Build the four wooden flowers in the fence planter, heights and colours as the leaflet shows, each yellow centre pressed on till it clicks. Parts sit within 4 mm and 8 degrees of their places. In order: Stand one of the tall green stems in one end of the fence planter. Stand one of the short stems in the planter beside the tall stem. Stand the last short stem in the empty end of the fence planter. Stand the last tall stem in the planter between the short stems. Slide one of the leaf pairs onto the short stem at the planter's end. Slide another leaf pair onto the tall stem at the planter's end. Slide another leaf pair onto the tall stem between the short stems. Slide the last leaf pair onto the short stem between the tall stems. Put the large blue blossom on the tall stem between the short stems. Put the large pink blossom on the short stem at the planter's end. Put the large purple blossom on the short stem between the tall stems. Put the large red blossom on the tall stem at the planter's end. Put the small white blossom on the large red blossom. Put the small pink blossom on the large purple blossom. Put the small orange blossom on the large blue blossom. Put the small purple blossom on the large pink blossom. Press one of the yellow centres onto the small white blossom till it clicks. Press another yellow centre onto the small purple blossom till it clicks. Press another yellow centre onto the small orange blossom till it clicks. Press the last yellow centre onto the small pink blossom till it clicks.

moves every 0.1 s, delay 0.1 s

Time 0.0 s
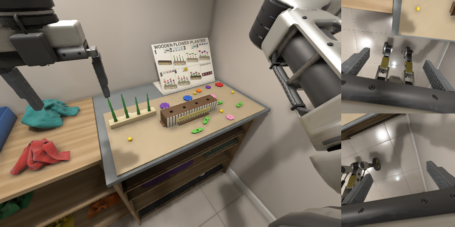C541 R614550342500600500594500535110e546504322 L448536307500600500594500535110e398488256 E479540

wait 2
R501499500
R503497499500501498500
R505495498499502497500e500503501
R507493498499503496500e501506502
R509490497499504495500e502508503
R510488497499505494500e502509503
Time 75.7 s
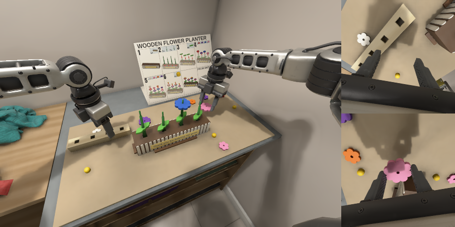C544 R536596365490599490573501431049e580528313 L441590328500600500579500439069e390520275 E487544

R486452476499503500500e512477492 L543508545501498500500
R486453476e509480493 L542510545501498500500
R487459479499501500500 L538512540501498500500
R488467481499501500500 L531514533501498500500
R490479485499501500500 L520515522
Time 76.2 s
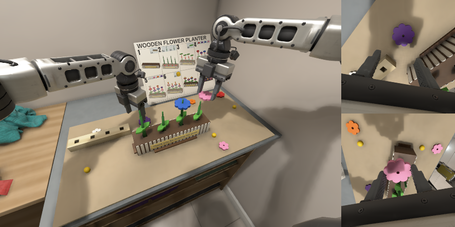C544 R529572353490599490570500429049e586515309 L463595351500600499582500442069e419526292 E487544

R494490489 L511514512
R496496494 L504508505
L501503502
hold
hold
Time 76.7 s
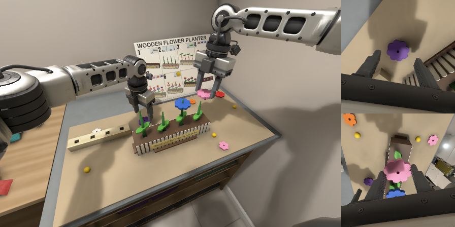C544 R527567349490599489570500429049e587513308 L468600356500600500582500443069e431532295 E487544

R497503496
R493505491
R492506490
R493505491
R496505494
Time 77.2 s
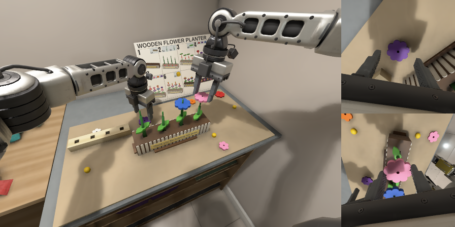C544 R524569346490599489570500429049e587513308 L468600356500600500582500443069e431532295 E487544

R499506498
R500507500
R500507501
hold
hold
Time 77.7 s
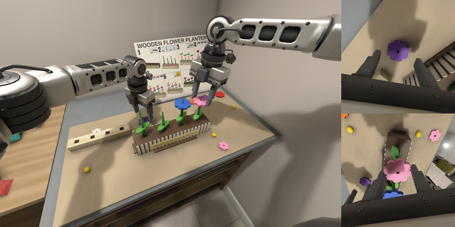C544 R523573345490599489570500429049e587514308 L468600356500600500582500443069e431532295 E487544

R500500500
hold
R500501500 L500502500
R500505500 L499511499
R500510500 L499520499
R500511500 L500523500
R500509500 L501520501
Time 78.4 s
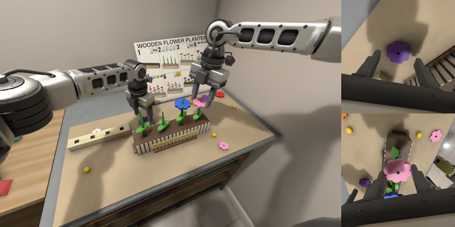C544 R523575345490599489570500429049e587515308 L467604355500600500582500443069e431534295 E487544

R500505500 L500512500e504504500
R500502500500500500511 L500504500500500500460
L500500500500500500460
L500500500500500500460
L500500500500500500490
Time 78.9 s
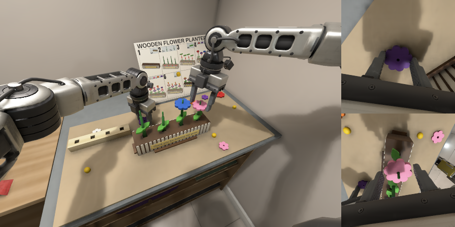C544 R523578345490599489570500429060e587517308 L467610356500600500582500443049e433537295 E487544

R501498501 L500498500500500500490
R502493503501500500500 L501491499500500500490
R505489507502499499500 L502483498
R513493517503497497500 L507473494500502500500
R521501530504495496508 L513465490500504500500
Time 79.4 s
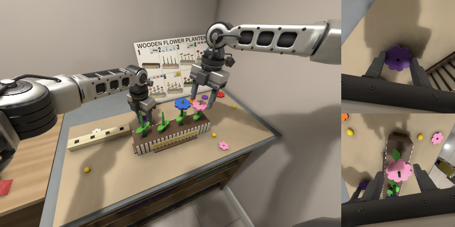C544 R525575347490599491570500429060e587516308 L468606355500600500582500443049e432535295 E487544

R528509540507493494500e493500504 L518457487500506500500e495472500
R533514547510491492500e491500505 L521453484499507500500
R535516551512489491500 L522452482499507500500
R535518552513488491500 L523454482499507500500
R535520551514487491500 L521460484499506500500
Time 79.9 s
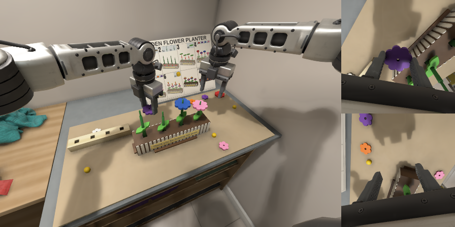C544 R540580369503600504580500440068e583516310 L477583348500600501575501434049e429520294 E487544

R535520551515487491500 L518468486500504500500
R533521551514488492500 L514479489500503500500
R532521550514489494500 L510490493
R528521545512490495500 L506497496
R524520537510492496500
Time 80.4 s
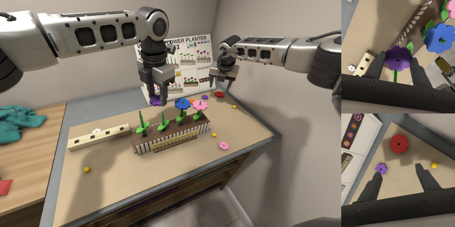C544 R559591396513594530591500460068e578525314 L486568341499600500570501429049e432513294 E487544

R515517526507495498500
R509513515504497499500
R503508507
hold
R499500501501500500500
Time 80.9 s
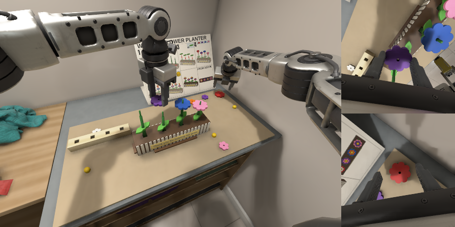C544 R567599408514590541595500468068e570533316 L487568340500600500570500429049e432513294 E487544

hold
hold
L504502491e497497499
L507505483e494496498
L508505481e495498499
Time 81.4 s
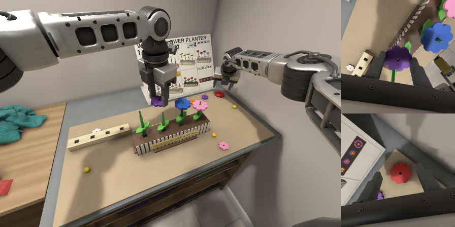C544 R567599408514590541595500468068e571533316 L487568339500600500570500429049e431512293 E487544

L507505484e496500499
L504506490e498501500
L501506497
L500506500
L500507500500501499500
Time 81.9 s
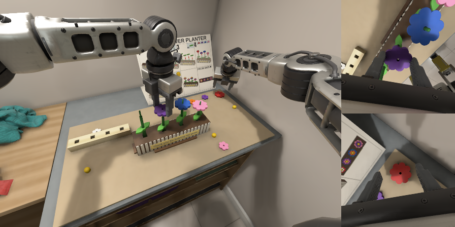C544 R567599408514590541595500468068e570533316 L490571332500600500570501429049e430512293 E487544

hold
L500502500500500500500
hold
hold
R500511500 L500505500
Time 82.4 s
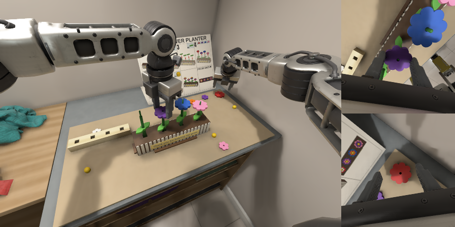C544 R567599408514590541595500468068e570533316 L490573332500600500570500428049e429514293 E487544

R501521499 L500509500
R501524500 L500511500
R500520500 L500509500
R499512500 L500505500
R500504500500500500460 L500502500500500500511
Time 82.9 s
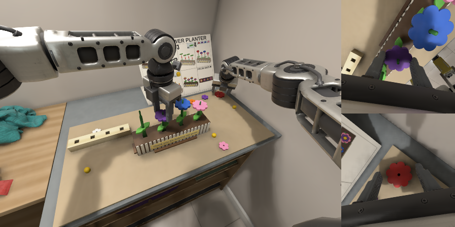C544 R567608408514590541595500468068e567539316 L490578332500600500570500428049e429516294 E487544

R500500500500500500460
R500499500500500500460
R500499500500500500490
R500498500500500500490 L500498500
R499491499500500500490 L500491500500499500500
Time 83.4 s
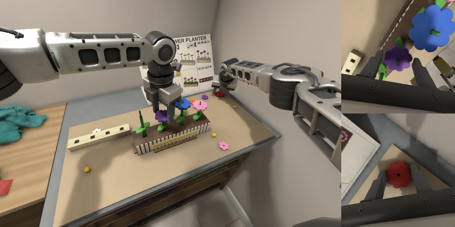C544 R567609408514590541595500468049e566540316 L490578332500600500570500428060e429516294 E487544

R496482496 L499482500500497500500
R486474488500499500500 L495471500500493500500
R476470479500498500500 L489464501500490500500e493479494
R467468471500497500500 L479469502500487500500
R462469467500496500500 L469479503500485500492
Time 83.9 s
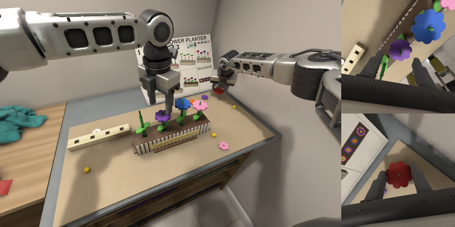C544 R561598403513590542595500469049e576530314 L488566332500600500576500435060e428510292 E487544

R459471465499496500500 L457494505500481500500
R458473464499496500500e505478496 L450507506500478500500
R457474464499496500500e500478497 L448519506499476500500
R457475464499495500500 L449525506499475500500e468509487
R456476464499495500500 L452529506500474500500e471510487
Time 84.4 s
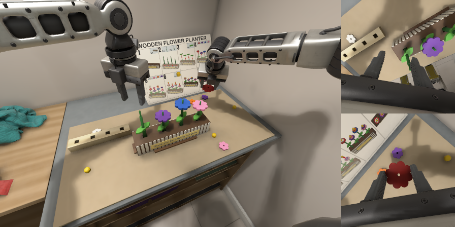C544 R539583384510590543597500476049e583517311 L465565335500600500595500468052e411509287 E487544

R456477463500495500500 L453531505500474500500
R456478463500495500500 L454534505500474500500
R455478463499495500500 L455535505500475501500
R455479463499495500500 L456535505500477501500
R455480462499495500500 L458535505500479500500e486515491
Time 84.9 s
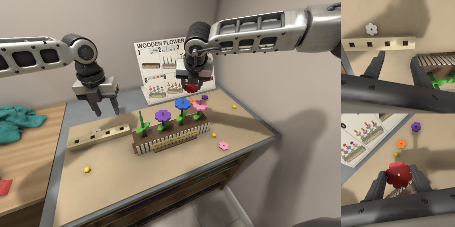C544 R515570364506590544599500486049e576508312 L439583338500600500599500516052e397517280 E487544

R455482462500495500500 L463532504500483500500e490512493
R455482462500496500500 L470527503501487500500
R455484462499496500500 L479520502501491500500
R456486463500496500500 L486513502500495500500
R461492466500497500500e464488498 L493506501
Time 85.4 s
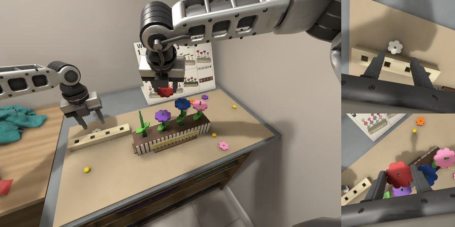C544 R490560343503590544600500494049e560500313 L421598340500600500589500545052e392524277 E487544

R467497471499498501500
R476502480500498501500
R486507489
R494506495
hold
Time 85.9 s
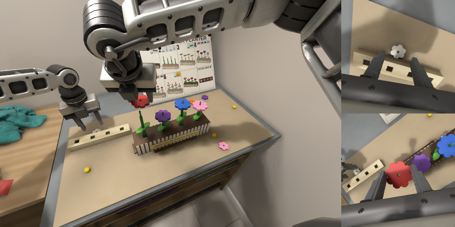C544 R474559330501590544600500498049e545498313 L419600340500600500589500546052e392525277 E487544

hold
hold
R499505495
R498509490
R499509493
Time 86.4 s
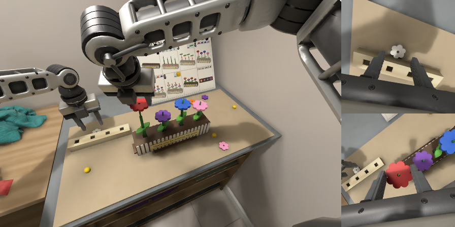C544 R474561328500590544600500499049e544498313 L419600340500600500589500546052e391525277 E487544

R500507498
R500507500
R500507500
R500505500
hold
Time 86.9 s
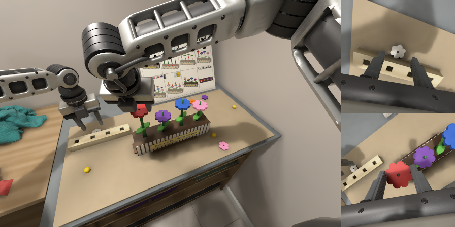C544 R473565327501590544600500498049e543500314 L419600340500600500589500546052e392525277 E487544

hold
hold
R500505500 L500511500500499500500
R500509500 L500521499500498501500
R500511500 L500524499
R500509500 L500520500
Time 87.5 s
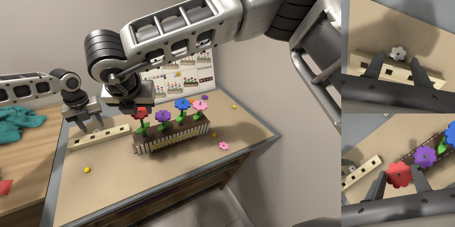C544 R473567327501590544600500498049e542501314 L419605340500600500588500547052e392528277 E487544

R500505500 L500512500
R500502500500500500511 L500503500500500499460
L500500500500500500460
L500500500500500500460
L500500500500500500490
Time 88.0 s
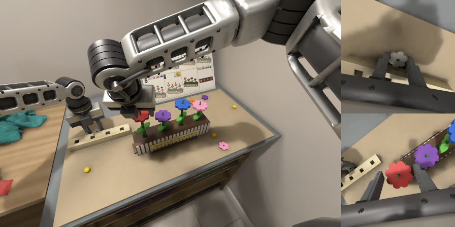C544 R473570327501590544600500498060e542502314 L419610340500600500588500548033e393531278 E487544

R500498500 L500498500500500500490
R500491500 L500491500500500500490
R502482500499500500500 L501481500500501500500
R507474499498502500500 L503468499500504500500
R513472499497503500500 L506458498500506500500e497478497
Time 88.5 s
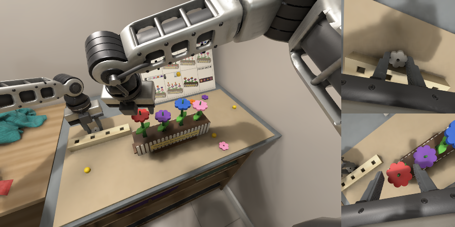C544 R474566327501590544600500499060e543500314 L419606340500600500588500547033e392529277 E487544

R523482499496503500500 L513451497500509500500e499473497
R533496499495504500492 L521448495500511500500e502474499
R542510499493505500500 L530450494500512500500e506475501
R548522498492506500500 L536455492499513500500
R551528498491507501500 L543462491499513500500
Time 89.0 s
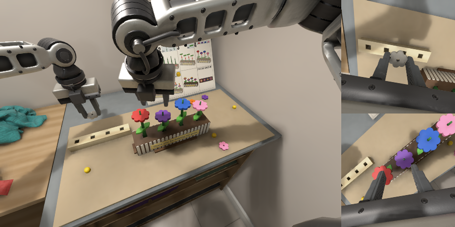C544 R488560326503593535600500491052e558499313 L428580338500600501595500531033e392515276 E487544

R550531497491508501500e548519494 L547468490499513500500
R549532497491508501500e545519490 L551474489500513500500
R548533497490508502500e545521486 L552479489500512500500
R548533497490508502500 L548486490500509500500
R547533497491507502500 L542491491500507500500
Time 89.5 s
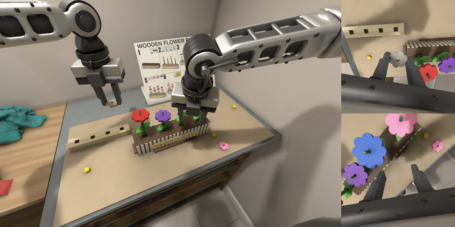C544 R515577325504598518597500477052e584509308 L454563332499600500600501507033e403507282 E487544

R546533498492507502500 L531495493500505499500
R545533498493506502500 L519498496
R540530498494505502500 L509500498
R534525498495504501500 L503500500500501500500
R525518499497503500500
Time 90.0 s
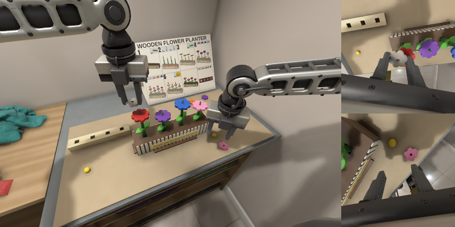C544 R540595323501600503594501466052e604522295 L469561329500600500600500500033e411505285 E487544

R516511500
R507505500500501500500
R502502500
hold
hold
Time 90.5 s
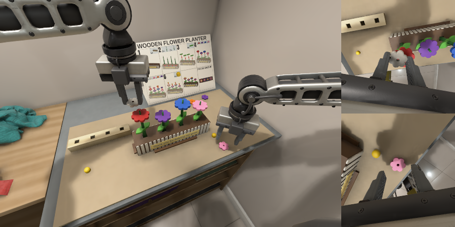C544 R548600323500600500593500463052e609524290 L469561329500600500600500499033e411505286 E487544

L505503496e502497500
L510505492
L511505491
L509505493
L505505496
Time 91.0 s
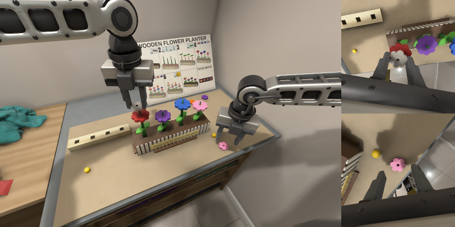C544 R548600323500600500593500463052e609524290 L472563326500600501600500499033e412505286 E487544

L502506499
L500507500
L500507500
L500504500500499500500
hold
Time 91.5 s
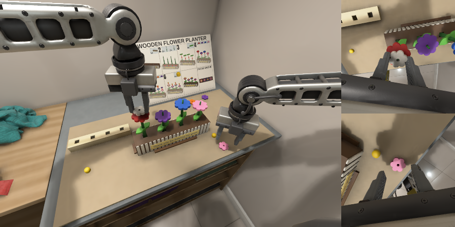C544 R548600323500600500593500463052e609524290 L473566326500600500600500499033e413506287 E487544

L500500500
hold
R500501500
R500510500
R500520500499499500500 L500501500
R500523500e495504506 L500505500
R500520500e495502506 L500509500
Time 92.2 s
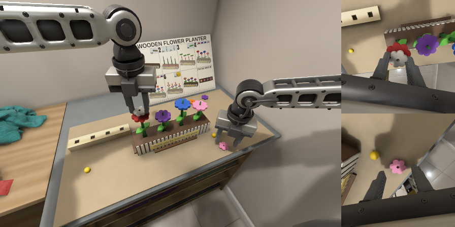C544 R548605323500600500593500463052e608526291 L473566326500600501600500499033e413506287 E487544

R500511500 L500507500
R500503500500500500460 L500502500500500500511
R500500500501500500460
R500500500501500500460
R500500500500500500490
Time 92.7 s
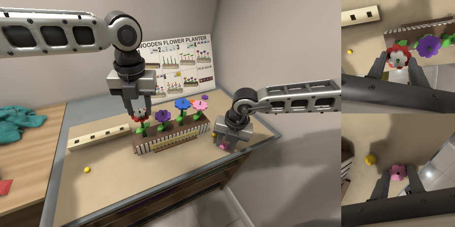C544 R548610323500600500593500464033e607526293 L473568326500600500600500500044e413507287 E487544

R500498500499500501490 L500499500
R499490500500501501490 L499492500
R499479500500503500500 L497484498
R497465500500507499500 L488484493
R492455501500512500500 L477490487500499500490e478492486
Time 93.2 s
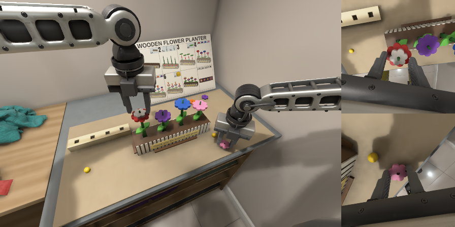C544 R547605323500600500592500462033e608525292 L473565325500600500600500500044e412506286 E487544

R484448502500517500500 L465501481500498500500e467497480
R477446502499520500500 L457511477500497500500e460504475
R467449503499522499500 L454520475499497500500e458511472
R460455504500523499500 L455525475499497500500e461514470
R453462505500524500500 L457530476500496500500e464516468
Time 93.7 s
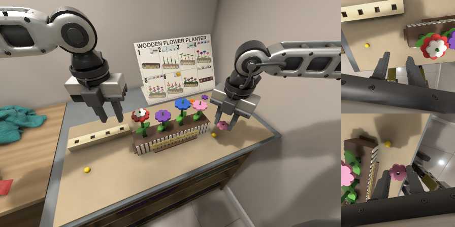C544 R537578324500600500575500434033e603515296 L454567315500600500600500503034e394507275 E487544

R448468505500524501500 L459533477500496500500e468518468
R444476505500523500500 L462537479499497500500e473519470
R443485506500522500500 L466540481499497500500e479519473
R447498506500518501500 L474540485
R456507504501514501500 L482536490500498501500
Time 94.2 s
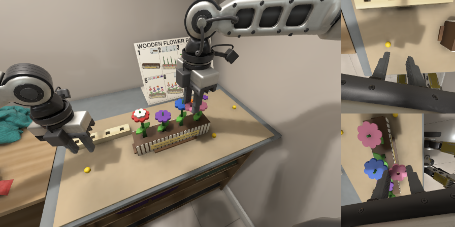C544 R509563327501600499540499408033e578503309 L432586303500600500600500510034e378516258 E487544

R472514503501509501500 L490528495
R486515502500505501500e486501504 L496519498500499500500
R496510501e495500501 L499509500
R500503500500501500500e499502501
Re501500500
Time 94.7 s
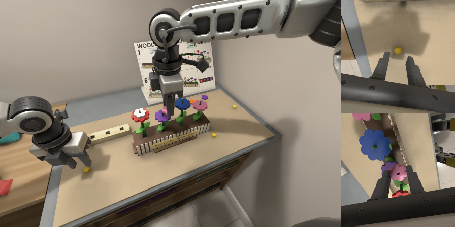C544 R495568328500600499525500403033e565503313 L427600300500600500599500512034e375522255 E487544

R500500500
hold
R499501501
R495503504
R491505507
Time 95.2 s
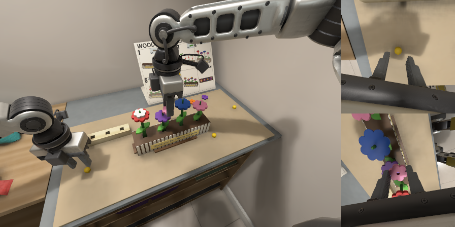C544 R495568328500600500525500403033e565503314 L427600300500600500599500512034e375522255 E487544

R489505509501499500500 L500500500
R491505508
R495505504
R498506501
R500507500
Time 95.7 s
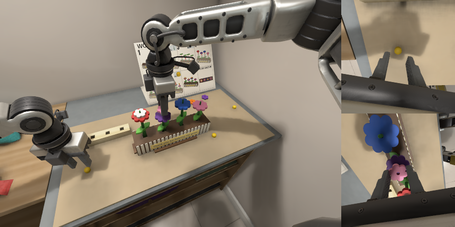C544 R490571332500600500525500403033e560505315 L427600300500600500599500512034e375522255 E487544

R500507500
R500504500
hold
R500500500
hold
R500501500
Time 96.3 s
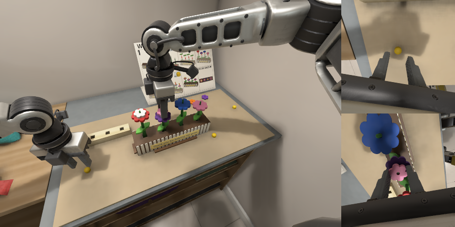C544 R490573332500600500525500403033e559506316 L427600300500600500599500512034e375522255 E487544

R500505500
R500509500
R500507500
R500502500500500500511
hold
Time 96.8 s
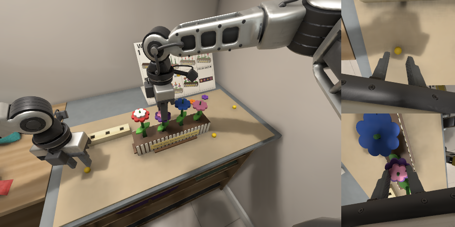C544 R490576332500600500525500403039e559508316 L427600300500600500599500512034e375522255 E487544

R500498500
R500490500500502500500
R501480502500505501500
R505472509500510502500
R510470518499516503508
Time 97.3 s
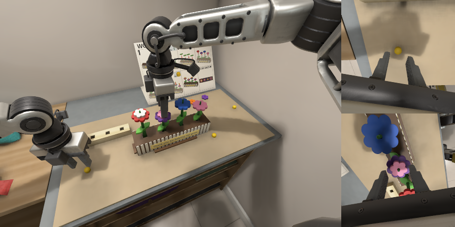C544 R491570333499600500520500402044e560506315 L427600300500600500599500512034e375522255 E487544

R518479531499523504500
R524493542500528505500
R527507547501532506500
R527516547502534506500
R525522545503535505500
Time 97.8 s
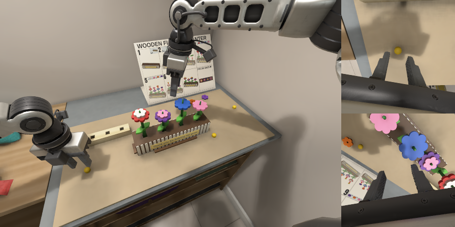C544 R502565353490599503470500405052e568506314 L427600300500600500599500512034e375522255 E487544

R524525544503535505500e506511501
R524527543504535505500
R524530542505535505500
R524534542506534504500
R524537541506533503500
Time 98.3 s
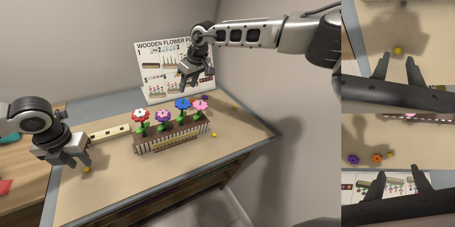C544 R516580376488598517417499444052e571513315 L427599300500600500599500512034e375522255 E487544

R520538535505528502500
R516536528505522501500
R510528518504515500500
R505520509502509500500
R500510503
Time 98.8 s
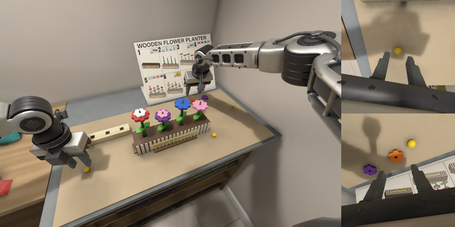C544 R525598391495596528401500483052e566524317 L427599300500600500599500512034e375522255 E487544

R499503501
R499500500501500500500
hold
R500500500
R500502500
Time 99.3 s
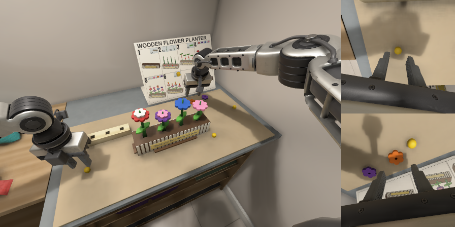C544 R525599392495595529401500485052e565525318 L427599300500600500599500512034e375522255 E487544

R501511500
R501520499
R500523499
R499520500
R499511500
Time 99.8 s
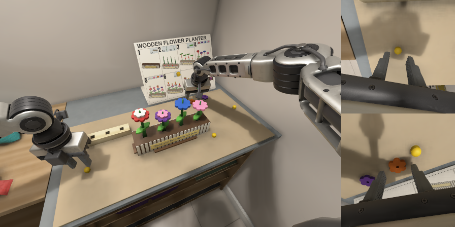C544 R525607392495595529401500485052e564529318 L427599300500600500599500512034e375522255 E487544

R500503500500500500460
R501500500500500500460
R501500500500500500463
hold
R500498500
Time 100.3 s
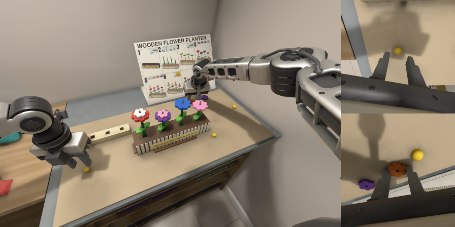C544 R525609392495596529401500485033e563531318 L427599300500600500599500512034e375522255 E487544

R499490499
R499480496
R497468487500501500500e513472497
R494461476500502500500e519466494
R492456466499503500500e521464491
